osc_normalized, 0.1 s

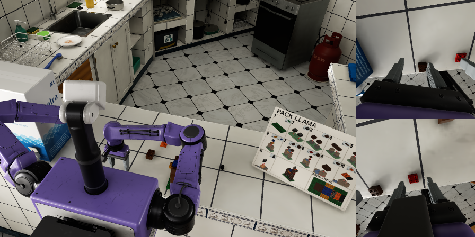R 374 107 57, 0 -1 -100, -1 -100 1, 58. L 395 276 80, 0 -1 -100, -31 -95 0, 58. Base. Camera -413 -363 1084, 74 19 -65, 26 -96 2

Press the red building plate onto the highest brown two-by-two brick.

[0.000, 0.000, 0.000, 0.000, 0.000, 0.000, -0.24, 0.000, 0.059, -0.010, 0.003, 0.000, 0.097, -0.24, 0.000, 0.000, 0.000]
